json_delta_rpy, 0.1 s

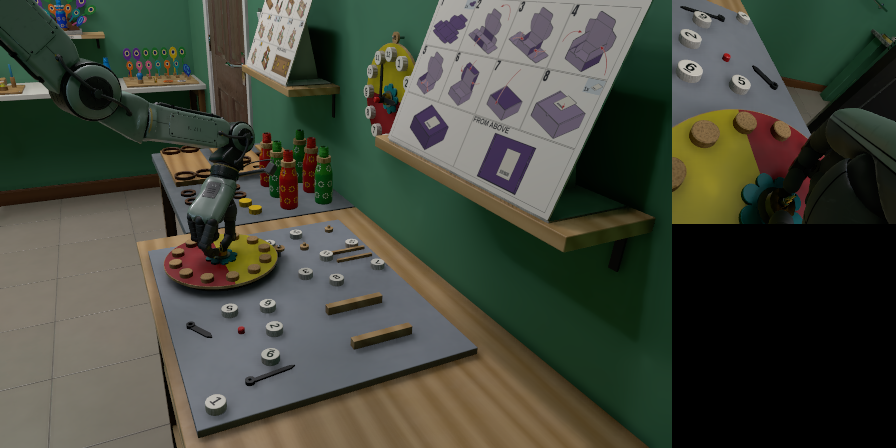R 485 -179 52, 0 0 -100, -99 -13 0, 10, tips 22 35 128, 23 76 130, 8 53 81, -13 50 72. Base. Camera -303 -932 610, 79 45 -42, 51 -86 2

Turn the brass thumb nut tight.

{"arm": {"grip": 0.00, "thumb": {"thumb_x": 0.1, "thumb_y": 2.0, "thumb_z": -0.8}, "index": {"index_x": 0.5, "index_y": -1.1, "index_z": -0.9}, "middle": {"middle_x": 0.0, "middle_y": 0.0, "middle_z": -1.8}, "ring": {"ring_x": 0.0, "ring_y": 1.0, "ring_z": -1.8}}}
